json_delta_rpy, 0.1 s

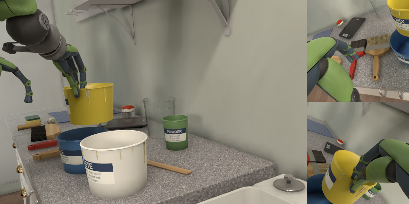R 631 -190 235, 40 14 -90, 85 30 43, 1, tips 14 33 146, 22 48 144, 6 50 144. L 578 50 205, 0 0 -100, -100 0 0, 118, tips 15 27 141, 23 -110 144, 6 -110 144. Camera 47 -824 331, 82 55 -17, 55 -83 -8

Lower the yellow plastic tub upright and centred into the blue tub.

{"right": {"position": {"x": -2.6, "y": 4.2, "z": -6.1}}}
